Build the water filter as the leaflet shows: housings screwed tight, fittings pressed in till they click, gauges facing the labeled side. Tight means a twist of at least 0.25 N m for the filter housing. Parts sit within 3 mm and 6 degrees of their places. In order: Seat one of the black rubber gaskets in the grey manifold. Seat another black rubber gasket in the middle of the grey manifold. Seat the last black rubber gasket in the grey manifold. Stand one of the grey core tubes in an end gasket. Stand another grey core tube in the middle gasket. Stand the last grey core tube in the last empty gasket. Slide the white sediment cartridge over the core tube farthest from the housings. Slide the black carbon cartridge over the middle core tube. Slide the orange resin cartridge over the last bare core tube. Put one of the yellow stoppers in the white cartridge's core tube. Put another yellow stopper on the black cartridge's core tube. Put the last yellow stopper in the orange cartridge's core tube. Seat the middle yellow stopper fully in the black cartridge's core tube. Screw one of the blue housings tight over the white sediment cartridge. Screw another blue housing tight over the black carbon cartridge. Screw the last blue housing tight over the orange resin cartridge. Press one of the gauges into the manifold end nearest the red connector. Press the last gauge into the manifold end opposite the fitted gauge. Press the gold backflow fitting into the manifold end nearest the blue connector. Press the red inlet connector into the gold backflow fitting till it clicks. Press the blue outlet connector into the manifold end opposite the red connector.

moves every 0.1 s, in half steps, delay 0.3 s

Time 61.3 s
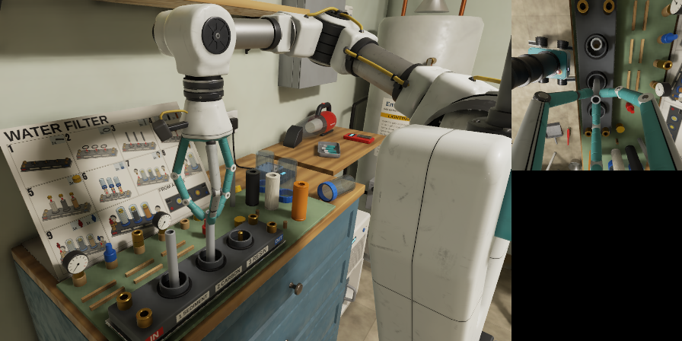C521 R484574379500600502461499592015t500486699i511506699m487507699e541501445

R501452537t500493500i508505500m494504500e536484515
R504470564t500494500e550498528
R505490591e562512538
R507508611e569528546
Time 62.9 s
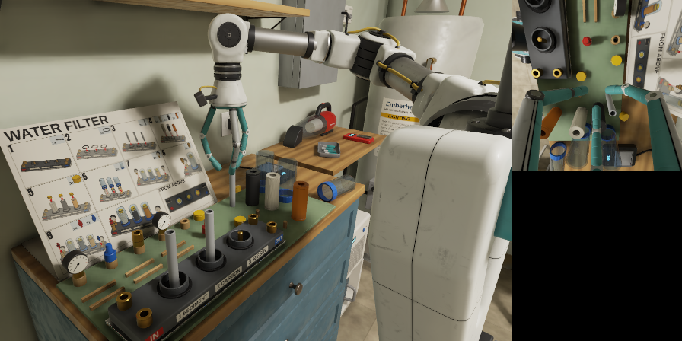C521 R487574438500600500462500592034t500477699i520512699m480511700e572510460

hold
hold
R500498498500500500500
hold
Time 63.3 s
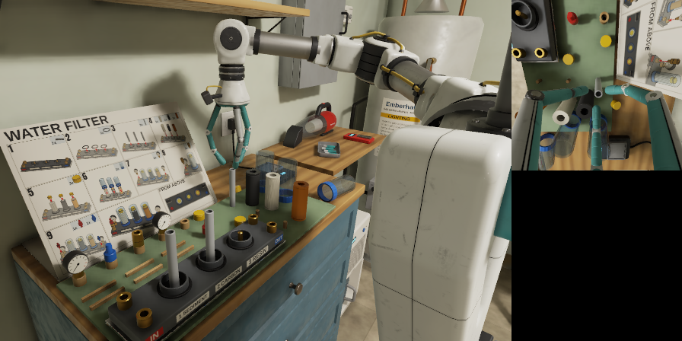C521 R488576450500600500461500592034t500477699i520512699m480511700e575513461

hold
R501506496
R501516496
R501528496
R501532496
R501530496
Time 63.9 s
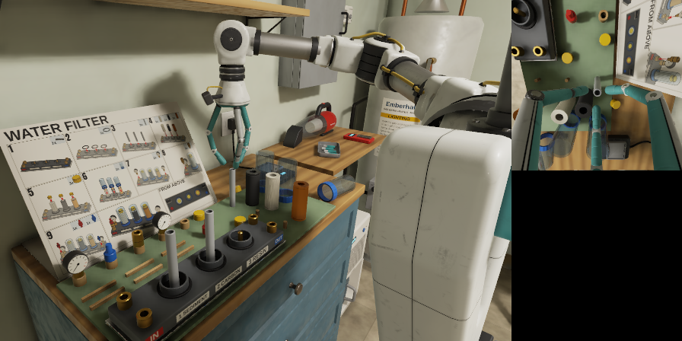C521 R488576450500600500461500592034t500477699i520512699m480511700e575513462

R501522496
R500514498
hold
hold
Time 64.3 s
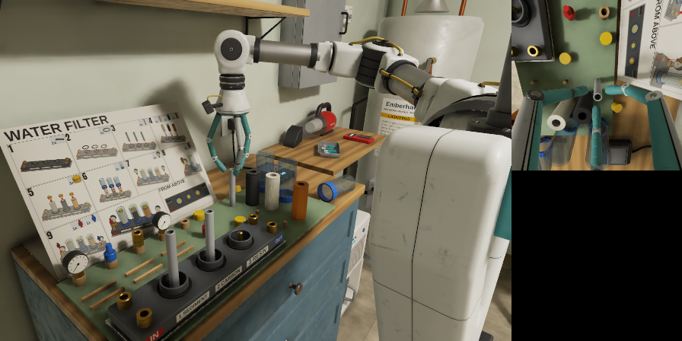C521 R488581450500600500462500592034t500477699i520512699m480511700e576515462

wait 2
Rt500505500i496497500m505498500
Rt500510500i491494500m510495500
Rt500503500i495497499m505497499
Rt500500501i499500500m501499500
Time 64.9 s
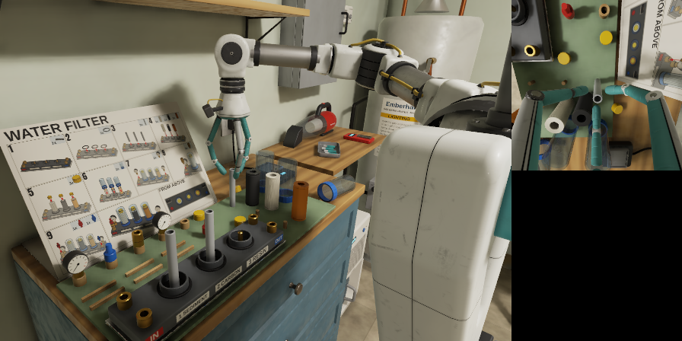C521 R488583450500600500461500592034t500477699i520512699m480511700e576516462

Rt500503500i498499500m502499500
Rt500505499i495497499m505497499
Rt500502499i499500500m501499500
Rt500501500i499500500m501499500
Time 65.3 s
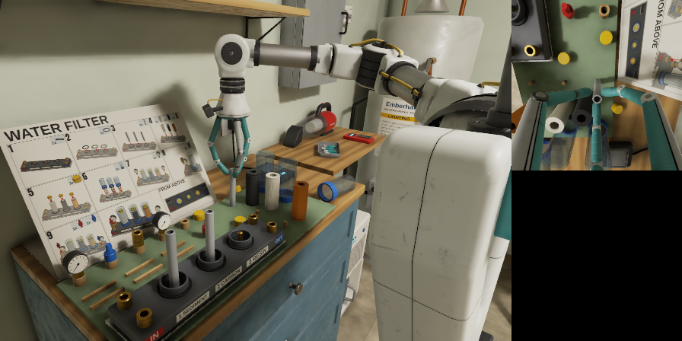C521 R488583450500600500461500592020t500482699i514508699m486508699e576516462

Rt500506499i494497498m506497498
Rt500507498i492495497m509495497
Rt500506498i492495497
hold
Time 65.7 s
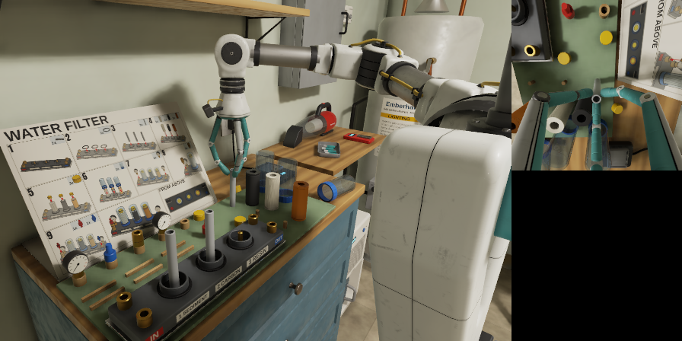C521 R488583450500600500461500592015t500486699i512507699m488507699e576516462

hold
hold
R499486496
R499468494e501482496
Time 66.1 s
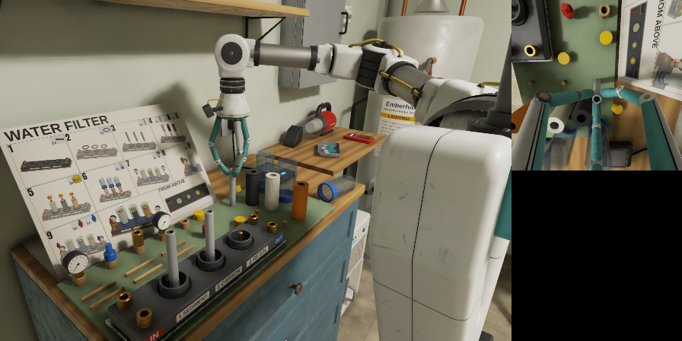C521 R488583450500600500461500592012t500488699i511507699m489506699e576516462

R500454488
R505450476
R507456452
R512466425
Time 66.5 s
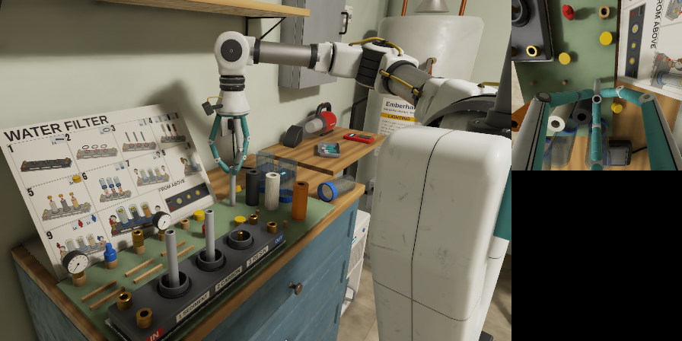C521 R488581450500600500461500592012t500488699i511507699m489506699e576515462

R517472399
R519472381
R520466375
R520462372
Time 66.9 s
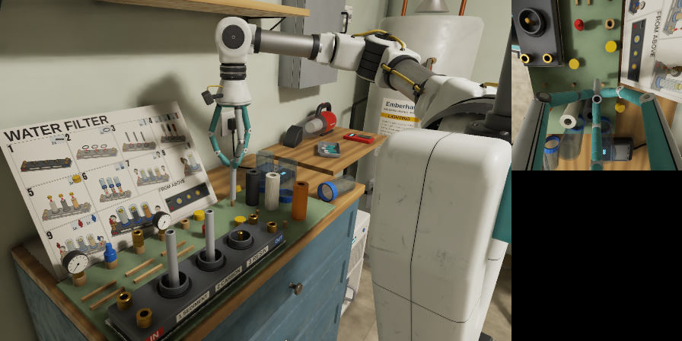C521 R489574443500600500461500592012t500488699i511507699m489506699e576511461

R522462372e474466485
R522460372
R520464375
R518470383
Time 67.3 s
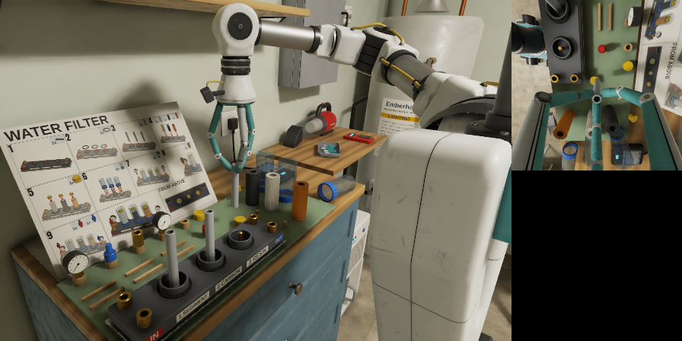C521 R492569423500600500461500592012t500488699i511507699m489506699e573508460

R517482401
R513498423i491496497m508497497
R510508449
hold
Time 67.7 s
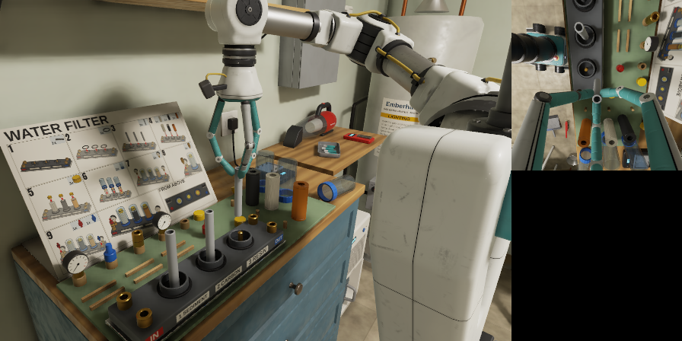C521 R495564404500600500461500592012t500488699i511507699m489506699e567502457

R502504488
hold
hold
hold
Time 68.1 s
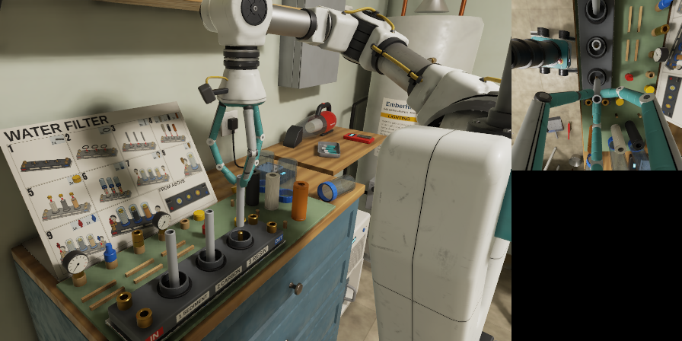C521 R497565396500600500461500592012t500488699i511507699m489506699e562500455

R499506496502500500500
R499516496504500499500
R499528496
R499536496
R500538498e501518506
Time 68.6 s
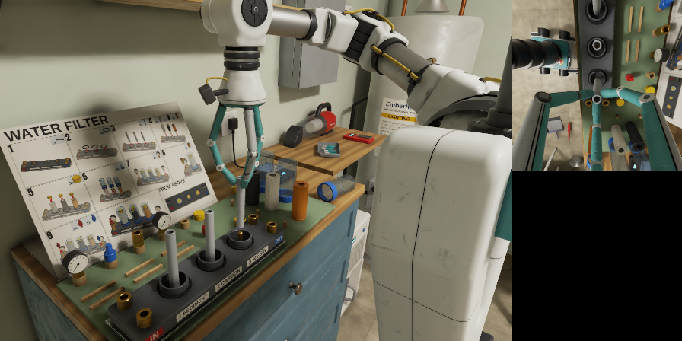C521 R497565396500600500461500592012t500488699i511507699m489506699e562501455

R501536496e505512507
R501528496e505514507
R501520496e505508505
Re505508505
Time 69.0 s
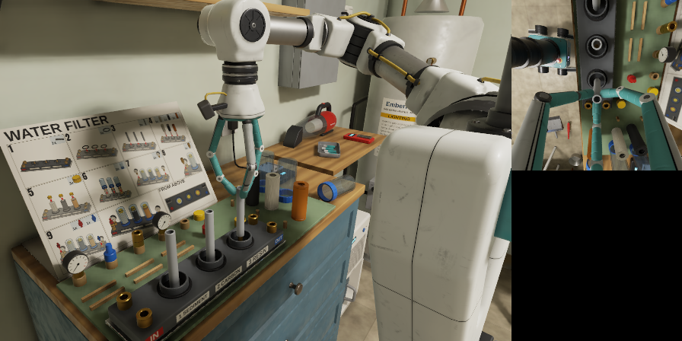C521 R497571396501600501461499592012t500488699i511507699m489506699e561503455

hold
hold
Ri492494497
hold
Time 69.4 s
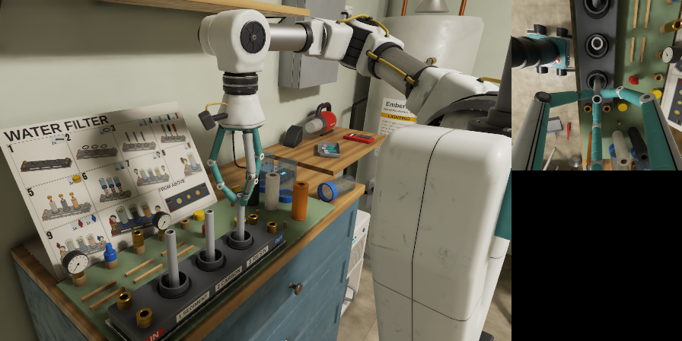C521 R497575396501600501461499592012t500488699i511507699m489506699e561504455

hold
Rt500503500i496498499m504498499
R498496498t500501500i500501500m500500501
Rt500499500i501501500m499501500
R500490498t500498500i501501500m499501500
R502474502500504500500t500497500i502501500m498501499
R506456511500508500500t500497500i502501500
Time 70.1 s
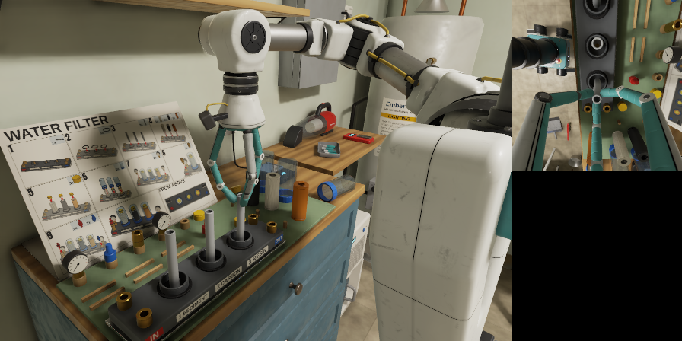C521 R497575396501600501461499592013t500488699i511507699m489507699e561504455

R510454531500518500500t500491500i507504500m493504500
R518464552500528500500t500486500i512506500m488507500
R527486581500544500500t500483500i516508500m484509500
R537504605500556500500t500485500i514507500m486508500
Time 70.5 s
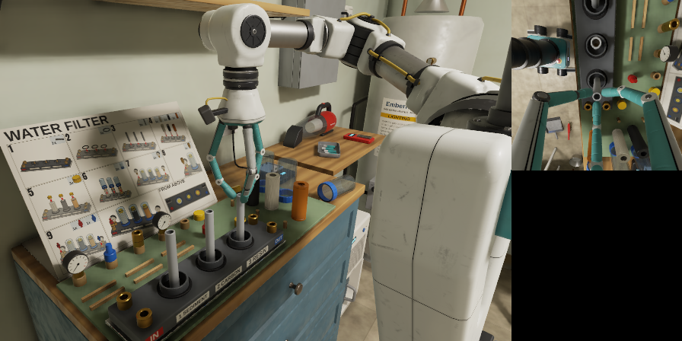C521 R497572397501600501463499593019t500485699i514509699m487508699e562502455

R542520622500564502500e611528527
R545528629500566502500e616532524
R544530631500568502500e611530517
R545532629500568500500
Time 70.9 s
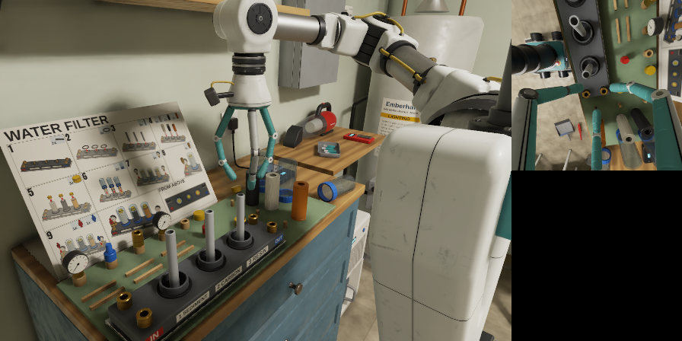C521 R500568408501600501482499598056t500466699i530517699m471517699e572503458

R543532624500566500500
R541530618502564500500
R534528598502552500500
R527522574502540500500
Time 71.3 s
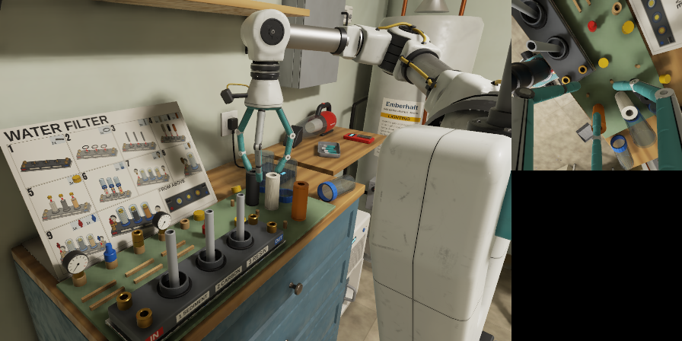C521 R508573429500600499520501598063t500462699i533519699m467519699e590508462

R516516544500524498500
hold
hold
hold
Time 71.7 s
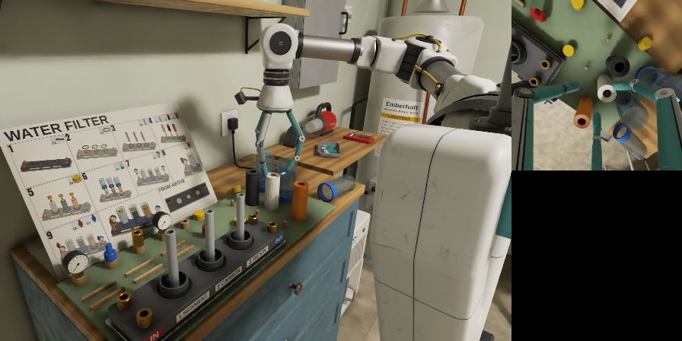C521 R514578447500600499549501587063t500462699i533519699m467519699e601513462

R499498496502500500500
hold
hold
R500504500t500505500i496498500m504498500
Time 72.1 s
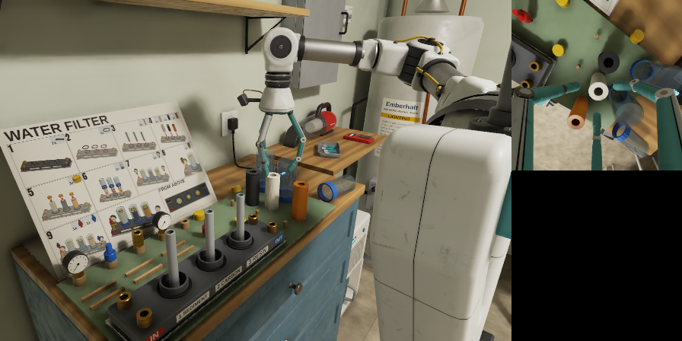C521 R515579449500600499553500584063t500462699i533519699m467519699e602514462

R500510502
R500518502i496498500m504498500
R498522500t500505500i496498500m504498500
R498524498i496498500m504498500
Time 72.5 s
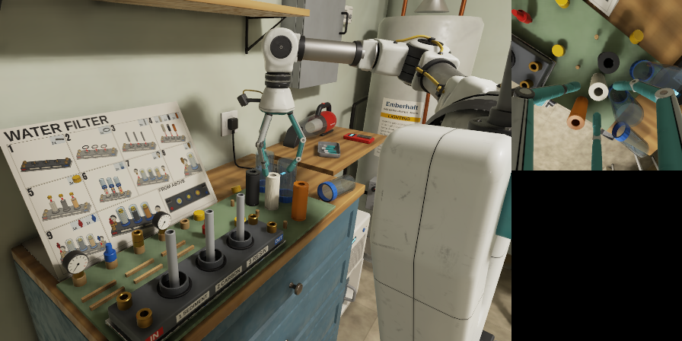C521 R514579450500600500553500585062t500463699i533519699m468519699e602513462

R500524498t500504500i496498500m504498500
R500520498t500504500i496498500m503497500
R501514496t500504500i496498500m503497500
R499508496t500504500i496498500m503498500
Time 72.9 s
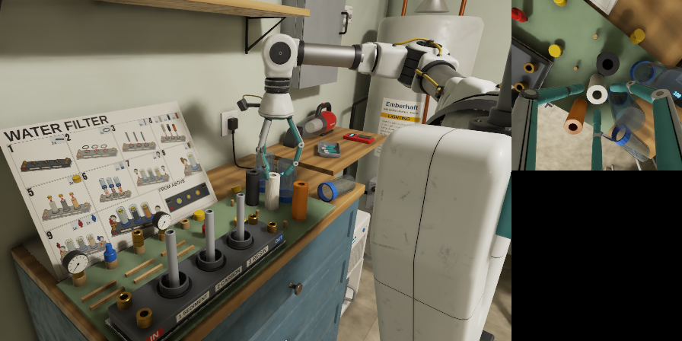C521 R514583450500600500553500585049t500470699i527516699m473516699e602515463

Rt500504500i496498500m504498500
Rt500504500i496498500m504498500
Rt500504500i501500500
Rt500502499i497498499
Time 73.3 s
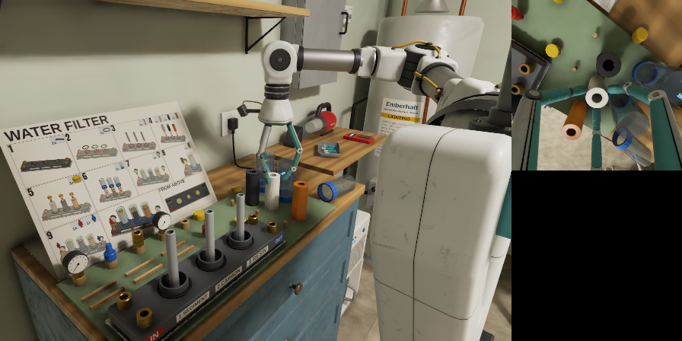C521 R514586450500600500553500585039t500475699i522513699m477513699e602516463

R501494496t500505498i491494497m508496497
R498478491t500507498i489493497m509494497e500490498
R492456480e496480497
R480436455i491495498e478468496
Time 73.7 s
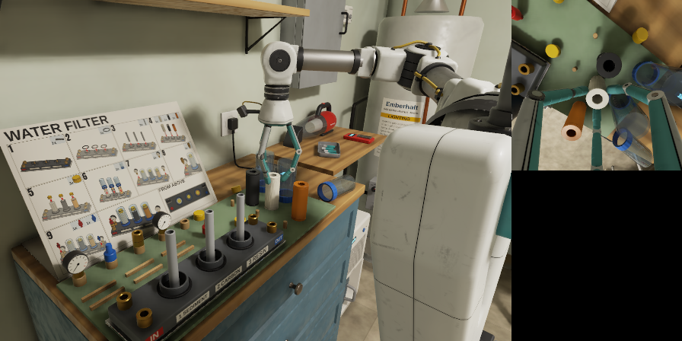C521 R514586450500600500553500585035t500477699i521513699m479512699e602516463

R467424429m509496498e458458494
R456418408
R451416395
R448416388
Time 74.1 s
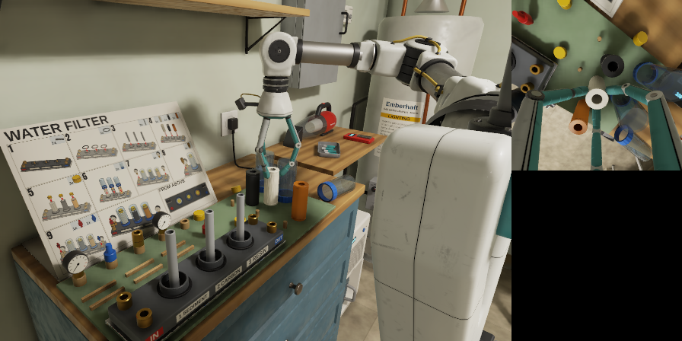C521 R513580447500600500553500585033t500478699i520512699m480511699e600514462

R448418388
R448418390
R448418390e420440469
R448418388
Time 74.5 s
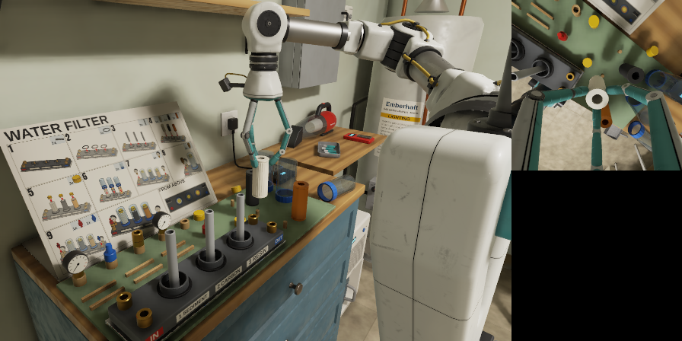C521 R505567431500600500553500585033t500478699i520512699m480512699e589505461

R448422386
R447436384
R445454382
R442474377e409464446
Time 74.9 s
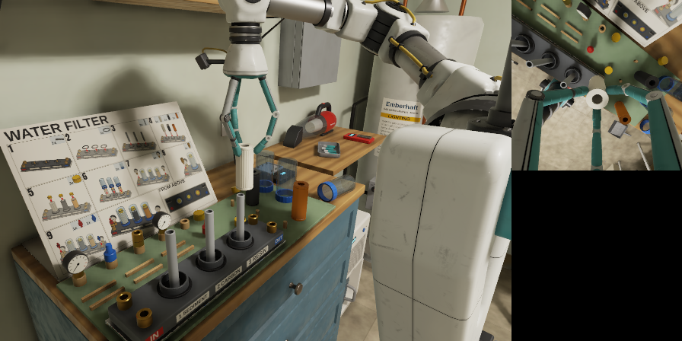C521 R496554414500600500553500585033t500478699i520512699m480512699e575496456

R441486371e408466440
R440494368
R438496366
R439498370
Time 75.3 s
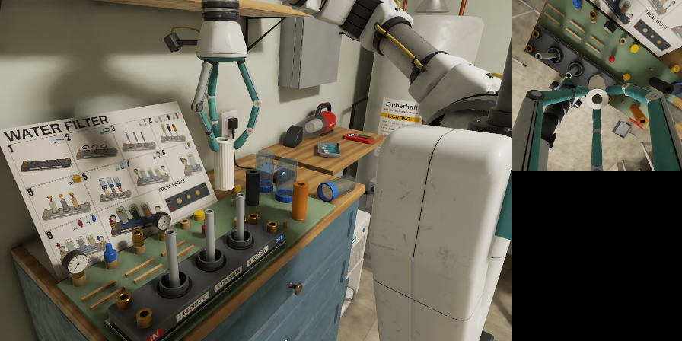C521 R487547395501600500553500585033t500478699i520512699m480512699e559488448

R442500377
R452502397
R464506420
R479504451e473494470
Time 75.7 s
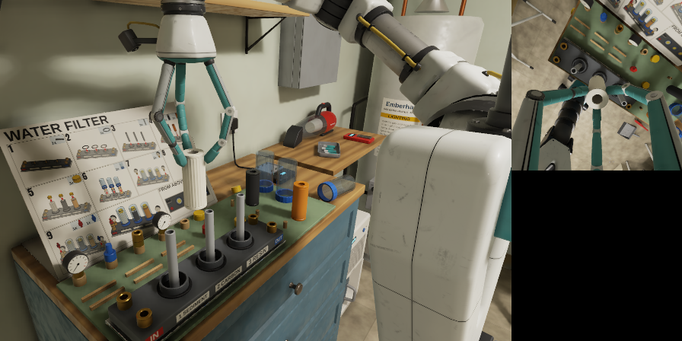C521 R477546375501600500553499585033t500478699i520512699m480512699e543483436

hold
hold
hold
hold
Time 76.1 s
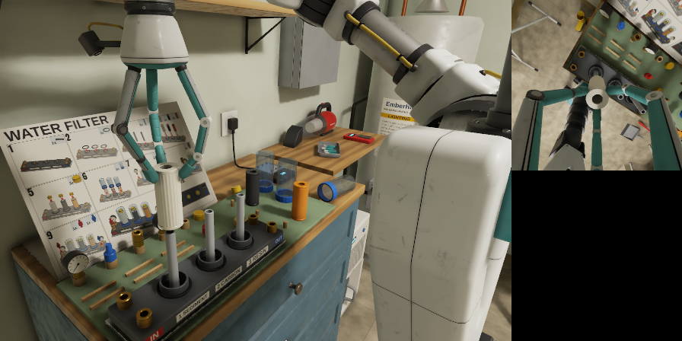C521 R471547363501600500553500585033t500478699i520512699m480512699e533482426

R501500496
hold
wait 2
R501500496
hold
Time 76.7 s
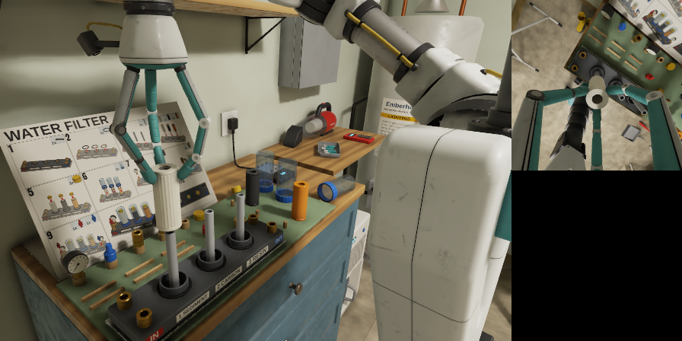C521 R471548362500600500553500585033t500478699i520512699m480512699e533481426

hold
R499506496502500500500
R499516494502500498500
R499534494
R499550496
R498564498
R498574498
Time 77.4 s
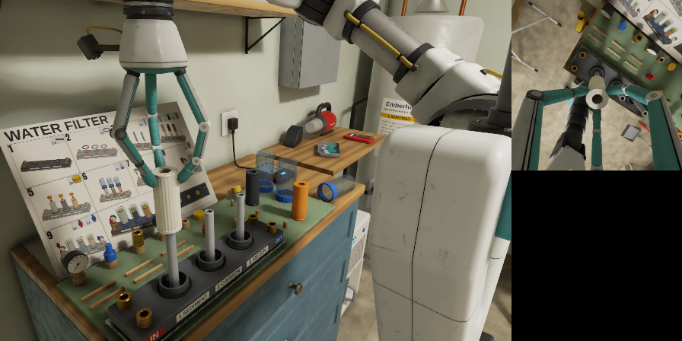C521 R471549362501600500553499585033t500478699i520512699m480512699e532481426

R501580496
R501580496
R501576496
R500570498
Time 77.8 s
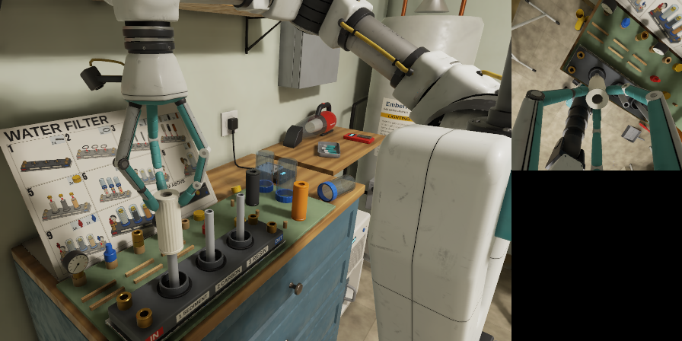C521 R471560362501600501553499585033t500478699i520512699m480512699e530485427

R501558496
R501546496e493516503
R501532496t500505499i491494497m509495497
R500520498
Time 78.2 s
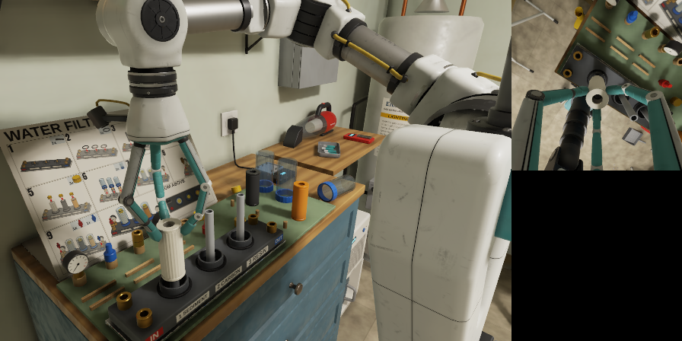C521 R471572362501600501553499585033t500478699i520512699m480512699e528491429

R498510498
hold
hold
hold
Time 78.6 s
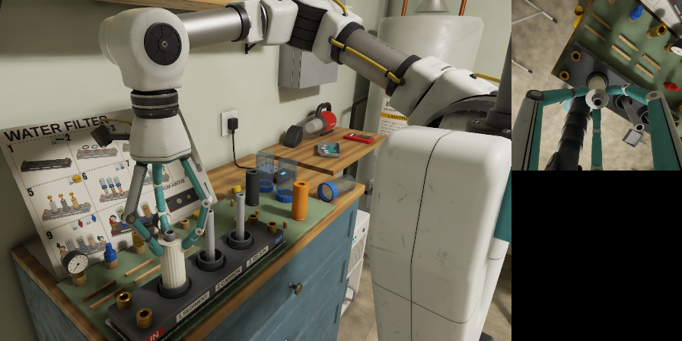C521 R471577362501600501553499585033t500478699i520512699m480511699e527493429

R501500496t500503499i495497499m505497499
R501498496t500499500i500500501m500500501
R501496496i501500500m499501500
R500492498t500498500i501501500m499501500
R502474502t500498500i502501499m498501499
R503454507t500497500i502501500m498501500
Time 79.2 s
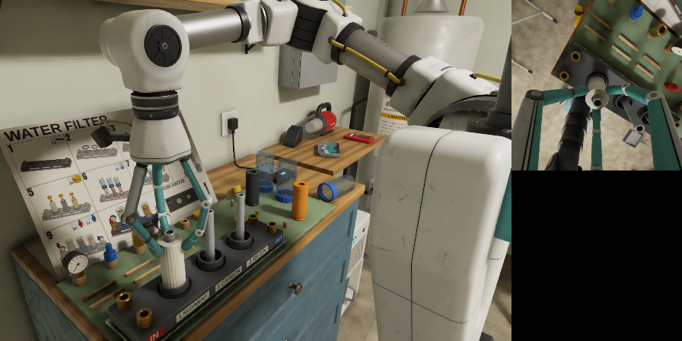C521 R471578362501600501553499585034t500477699i520512700m479512699e527493429

R508438520t500492500i507504500m493504500
R514438535t500488500i510506500m490506500
R523454563t500490500i509505500m491505500
R529472591
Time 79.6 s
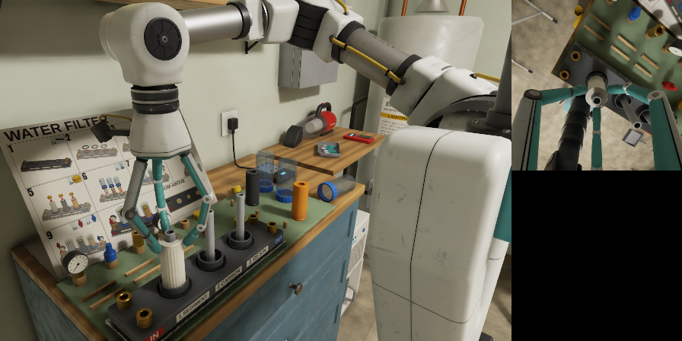C521 R471575362501600501553499585040t500474699i523513699m477513699e528492429

R537488613
R541496624e592516575
R544500631
R545504629
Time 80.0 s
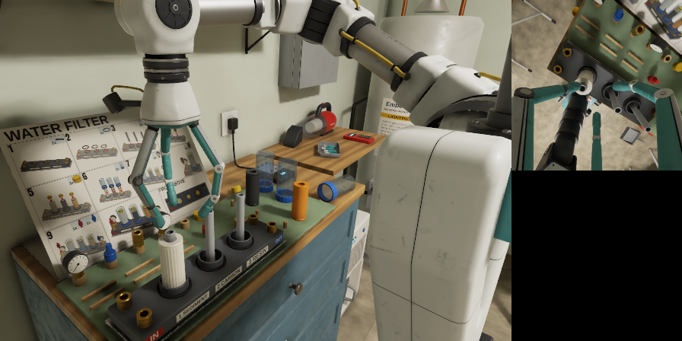C521 R474567371501600501553499585063t500462699i532519699m467519699e535490435

R544510631
R542516630
R543520628500500500500e598534551
R543524628
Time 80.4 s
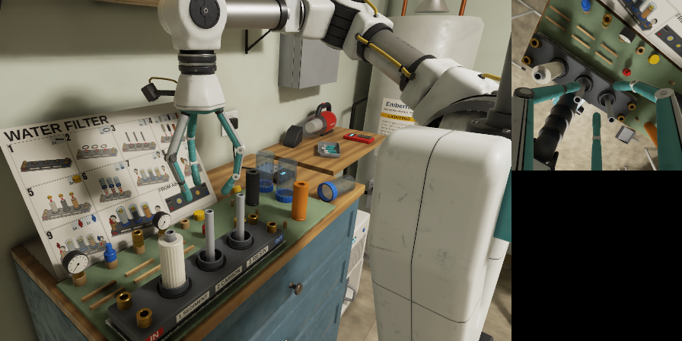C521 R481567392500600500553500585063t500462699i533519699m467519699e550493447

R543526628
R543526628
R543526628
R543526626
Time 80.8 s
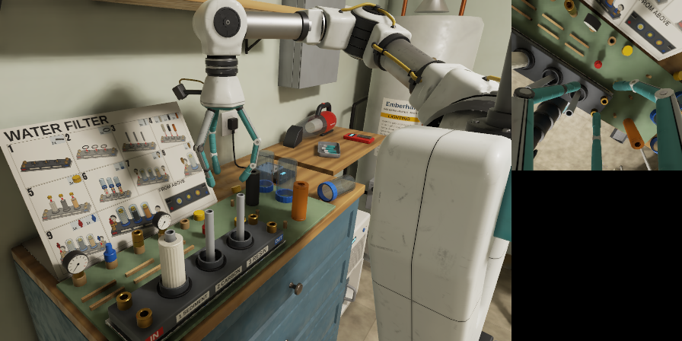C521 R488570413500600500553500585063t500462699i533519699m467519699e566498455

R541526624e576532519
R541524618e569526513
R534522598
R527518574
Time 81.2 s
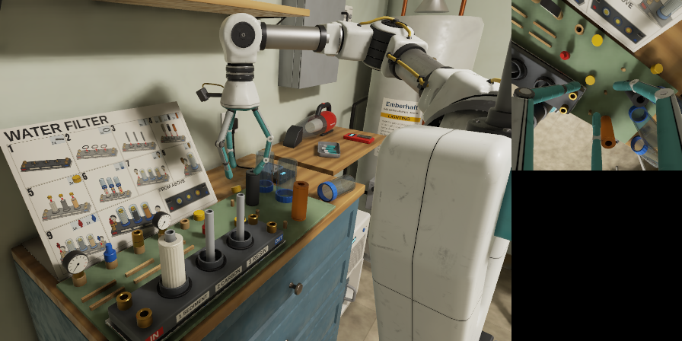C521 R495574434500600499553500585063t500462699i533519699m467519699e579505460

R516510544
R506504520
hold
hold
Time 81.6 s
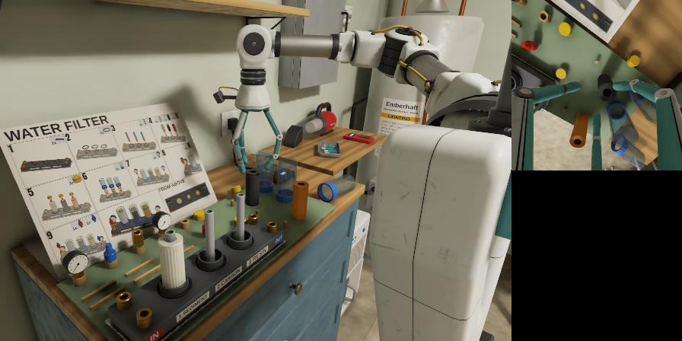C521 R501578452500600500554500584063t500462699i533519699m467519699e589509462

hold
hold
hold
R499494496
R498494498
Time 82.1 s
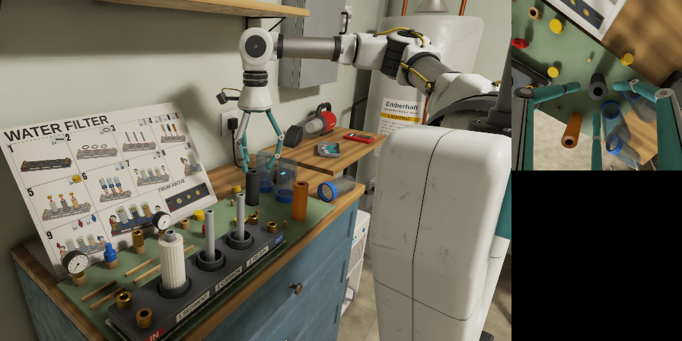C521 R501579454500600500553500584063t500462699i533519699m467519699e590509462

hold
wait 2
R494490477t500502500i498499500m502499500
R486482455t500508500i493496500m507496500
R477474420t500511500i490494500m510494500
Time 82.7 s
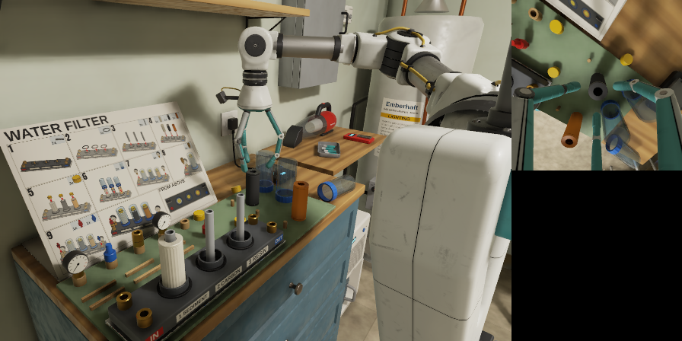C521 R501579455500600500553500585063t500462699i533519699m467519699e589509462

R467472396t500512500i490494500m510494500
R462472377t500511500i490494500m510495500e441472487
R460472370t500502500i499499500m501500500e436468484
R458470366t500504499i494496498m506497499e431464479
